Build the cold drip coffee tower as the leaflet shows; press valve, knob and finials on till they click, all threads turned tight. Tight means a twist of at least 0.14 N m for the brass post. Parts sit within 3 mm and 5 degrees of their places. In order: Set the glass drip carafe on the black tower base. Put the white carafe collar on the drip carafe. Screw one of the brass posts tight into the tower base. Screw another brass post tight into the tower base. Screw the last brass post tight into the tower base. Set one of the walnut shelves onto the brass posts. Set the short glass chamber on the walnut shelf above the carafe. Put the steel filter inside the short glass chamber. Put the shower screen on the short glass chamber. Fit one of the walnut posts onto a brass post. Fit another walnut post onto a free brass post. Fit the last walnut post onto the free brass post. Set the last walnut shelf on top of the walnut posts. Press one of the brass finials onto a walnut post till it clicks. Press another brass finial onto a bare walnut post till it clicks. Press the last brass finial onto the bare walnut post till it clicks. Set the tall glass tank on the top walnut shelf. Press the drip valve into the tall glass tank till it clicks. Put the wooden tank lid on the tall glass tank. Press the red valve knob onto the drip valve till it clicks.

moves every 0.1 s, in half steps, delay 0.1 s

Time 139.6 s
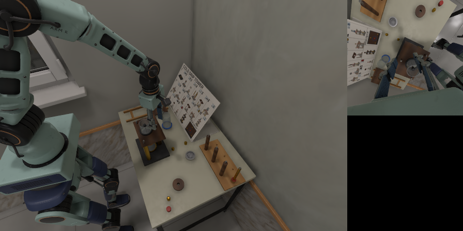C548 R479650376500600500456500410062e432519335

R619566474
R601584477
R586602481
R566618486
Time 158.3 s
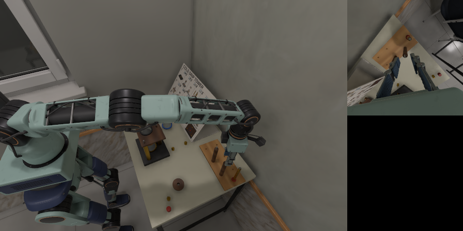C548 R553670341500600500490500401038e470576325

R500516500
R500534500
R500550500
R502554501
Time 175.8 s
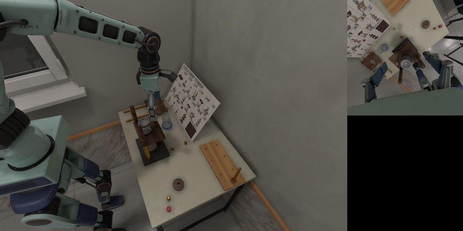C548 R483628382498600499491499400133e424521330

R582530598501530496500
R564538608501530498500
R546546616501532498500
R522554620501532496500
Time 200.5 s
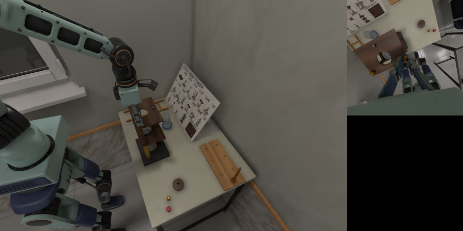C548 R461627362500600499524499403017e399508324

hold
hold
hold
R500508500
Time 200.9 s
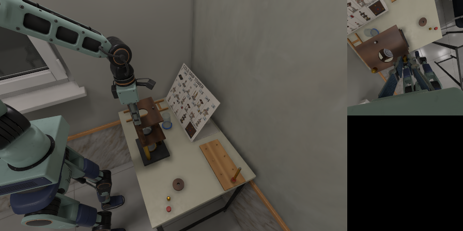C548 R459627363499600499524499403017e398508324

R502514501
R502518501
R500518500
R498518499
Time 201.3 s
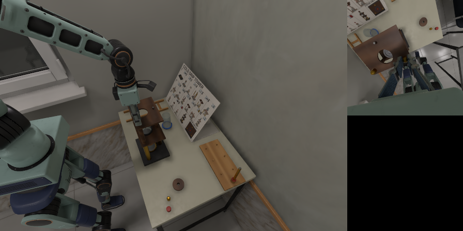C548 R460630363499600499524499403017e401509323

R500518500
R500518500
R500520500
R500522500
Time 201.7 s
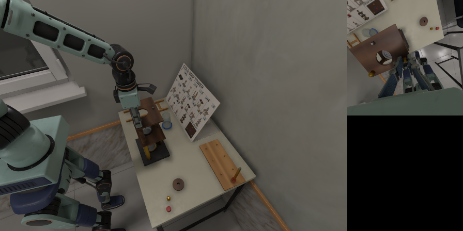C548 R459633363500600499524499403017e403509323

hold
R498514499
R498508499
R498506499
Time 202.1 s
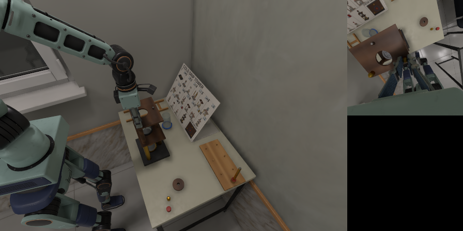C548 R460633363500600499524499403017e403509323

hold
hold
R500506500499500502517
hold
hold
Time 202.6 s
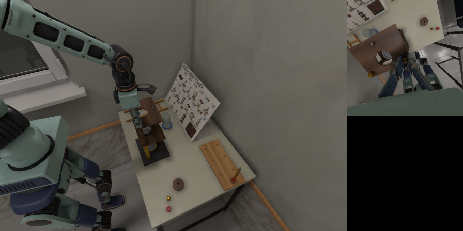C548 R459633363500600499524500403017e403509323

hold
hold
hold
R500492500
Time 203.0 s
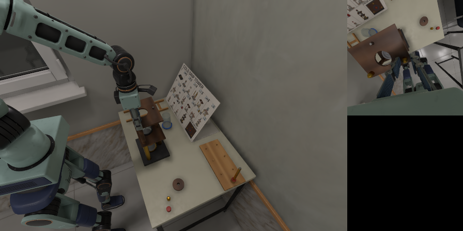C548 R460633363499600499524500403034e403510323

R499474502
R502460501500502500500
R507460496500506500500
R524472488500510500500
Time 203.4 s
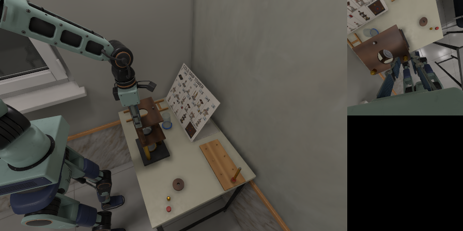C548 R460629363499600499523500403034e400508324

R544490481500516500500
R563512467500524500500
R579536453500532500500
R580558439500538500500
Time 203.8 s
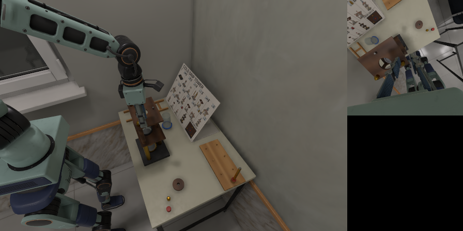C548 R471627357499600500508500400034e408512320

R573574428500540500500
R557584424499540498500
R542592420499542498500
R529598421499542498500
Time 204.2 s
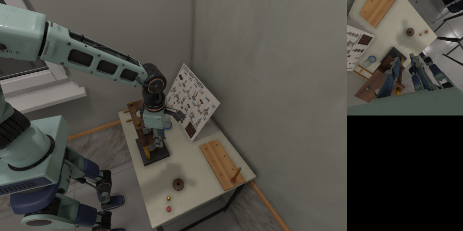C548 R485644342498600499478499403034e423522314

R519602420499542498500
R509604426501540498500
R501610428501542498500
R496614437499542498500
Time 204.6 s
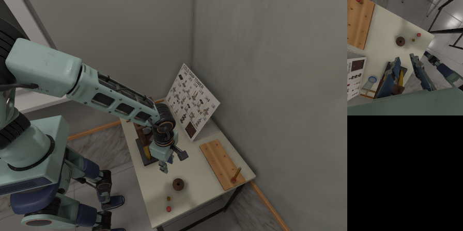C548 R488666325498600500449499414034e434533308

R494620445499542498500
R495614457499540498500
R494606469499536498500
R496586484499528498500
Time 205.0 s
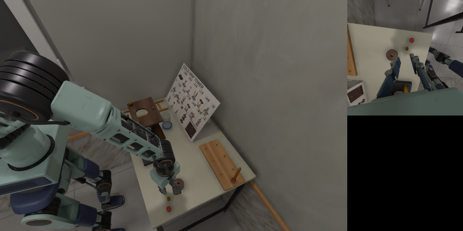C548 R487691314498600500425499434034e444548306

R498562493499520498500
R499536498499512498500
hold
R500502500500502500500
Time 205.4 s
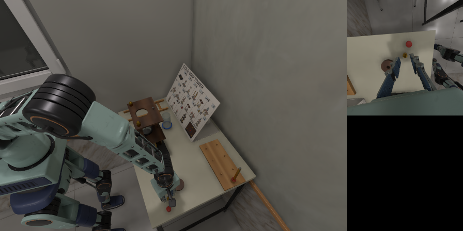C548 R487703313499600500417499444034e448554308

hold
hold
R500516500
R500534500
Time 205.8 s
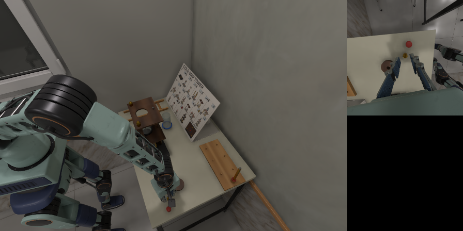C548 R487703313499600500417499445034e449555308

R500540500
R499534502
R499518502
hold
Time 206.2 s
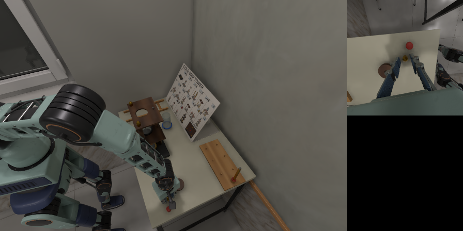C548 R487710313499600500417499445034e451560308

hold
R500500500500500500466
hold
hold
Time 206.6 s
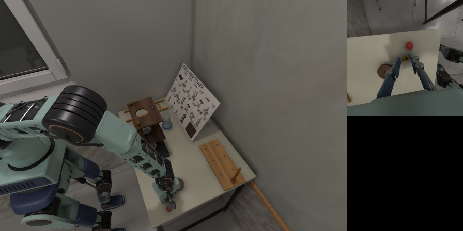C548 R487711313499600500417499445029e451561308

hold
hold
hold
R500498500
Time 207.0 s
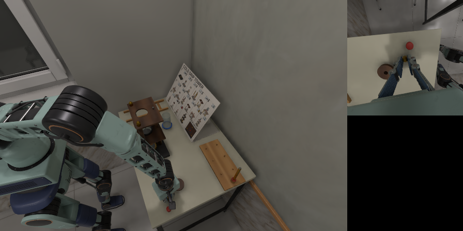C548 R487711313499600500417499445017e451561308

R500480500
R500458500
R500428500
R500404500
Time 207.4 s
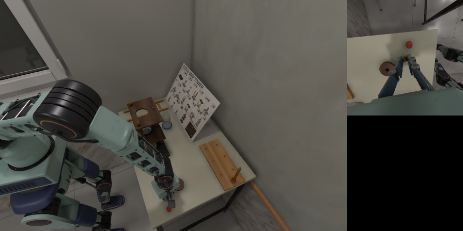C548 R486705313499600500417499445017e450557308

R503382505
R505372514
R509370527
R514370539
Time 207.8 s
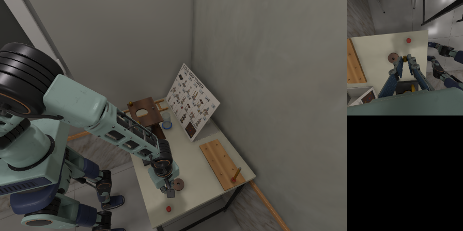C548 R487679315500600499417500445017e439539308

R518378557
R519388569
R517396583
R514404595
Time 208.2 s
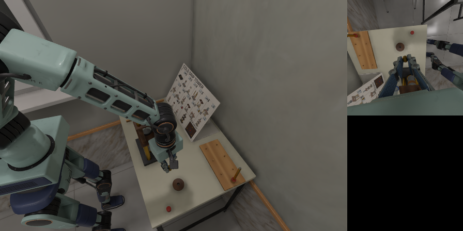C548 R492650330500600499417499445017e426524316

R507414607
R497424611
R483434618
R469446618
